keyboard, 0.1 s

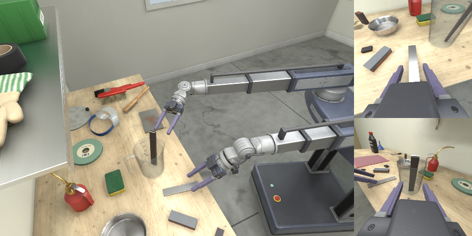R -93 677 644, -43 26 -87, -90 0 44, 52. L 25 761 439, -77 61 -17, -22 0 98, 52. Camera 801, -3 69 73, 100 5 0

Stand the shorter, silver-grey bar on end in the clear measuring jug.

L> a3 f6 s1 l2
